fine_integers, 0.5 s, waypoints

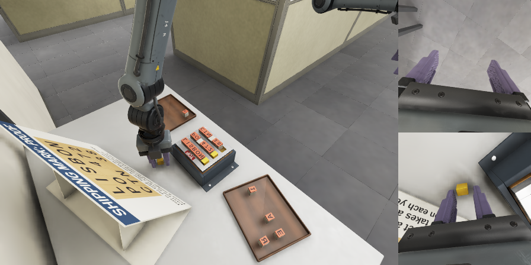R -38 -674 24, 0 0 -100, 77 63 0, 34. L 532 -58 217, 0 0 -100, 0 100 0, 94. Camera 257 -915 561, -34 57 -74, 87 50 -2
-3839,-67423,2417,13403,28355,-11,3372,53162,-5756,21683,-5,31411,-2,9400

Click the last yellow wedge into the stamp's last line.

-4123,-67347,2417,13406,28361,-30,0,53157,-5774,21639,25,31412,-2,9400
